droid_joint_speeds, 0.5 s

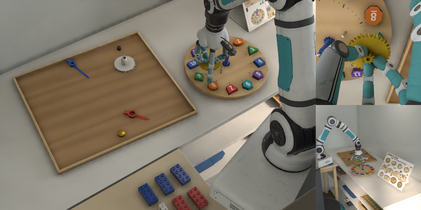R joints 29 23 116 1 41 -49, 470 -226 109, 0 1 -100, 95 32 1, 16, tips 0 -16 146, 89 -29 145, 10 13 146, -9 12 146, -91 -29 145. Torso joints 625. Base. Camera -101 772 1316, 38 -48 -79, -77 -64 2

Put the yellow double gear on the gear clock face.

[0.21, 0.13, 0.01, -0.01, -0.16, -0.15, 0.99, 0.000, 0.000, 0.000, 0.000, 0.000, 0.000, 0.000, 0.000, 0.000, 0.000, 0.000, 0.000, 0.000, 0.000, 0.000, 0.000, 0.000, 0.000, 0.000]
